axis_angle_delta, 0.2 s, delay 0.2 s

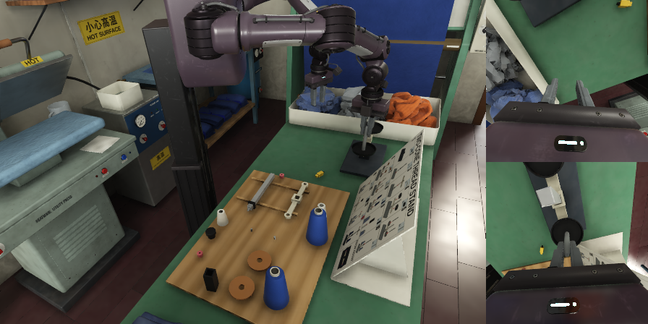R 549 -11 181, 0 -1 -100, 83 -55 0, 11. L 408 220 201, 0 0 -100, -81 -59 0, 36. Base. Camera 235 -1002 756, -11 81 -57, 99 7 -9

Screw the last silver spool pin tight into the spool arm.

right position: 0.1 0.0 0.0; rotation: 0.00 0.00 -1.00 53.5; gripper: 0.0
left position: 0.0 0.0 0.0
base: 0.0 0.0 0.0
